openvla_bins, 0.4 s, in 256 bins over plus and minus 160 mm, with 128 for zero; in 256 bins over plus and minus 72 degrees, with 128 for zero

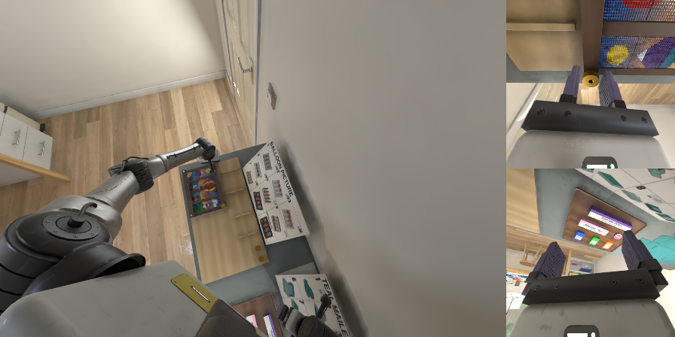R 128 488 582, -17 48 86, 79 59 -17, 94. L -219 -33 999, 0 37 93, -99 11 -4, 33. Base. Camera 1796, 0 -36 -93

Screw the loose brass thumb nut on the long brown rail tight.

128 128 128 128 128 128 255 128 128 128 128 97 48 89 128 128 128
